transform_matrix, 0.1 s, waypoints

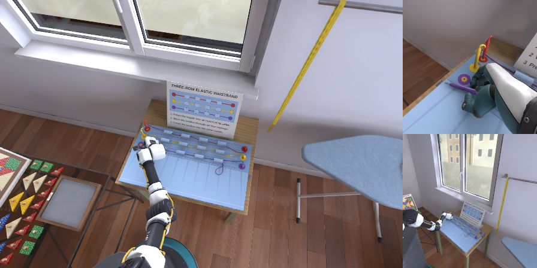R 608 -387 0, 25 43 -87, 86 -51 0, 10, tips 18 29 106, 17 65 108, 6 43 74, -10 40 66, -22 39 59. Base. Camera -13 -364 1118, 40 -27 -88, -58 -81 -1
matrix: 0.444 0.860 0.254 0.608 0.747 -0.511 0.425 -0.387 0.495 0.001 -0.869 0.000; gripper: 0.010; thumb: 0.018 0.029 0.106; index: 0.017 0.065 0.108; middle: 0.006 0.043 0.074; ring: -0.010 0.040 0.066; little: -0.022 0.039 0.059
base: 0.000 0.000 0.000

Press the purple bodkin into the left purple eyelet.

matrix: 0.445 0.860 0.252 0.608 0.747 -0.511 0.425 -0.386 0.494 0.000 -0.870 0.000; thumb: 0.018 0.030 0.107; little: -0.021 0.039 0.059
base: 0.000 0.000 0.001
